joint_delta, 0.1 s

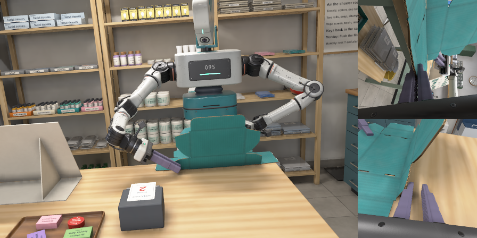R joints 55 34 -47 47 112 -85 88, 572 -190 29, 0 83 -56, 100 0 -1, 19. L joints 50 56 -116 127 -67 -46 36, 365 45 12, 68 -69 -23, 32 0 95, 3. Torso joints 403. Base. Camera 1736 -170 497, -97 0 -23, 2 100 -7

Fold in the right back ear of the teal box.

R463552503621513534556529 L540516503535616543474497 B500500500
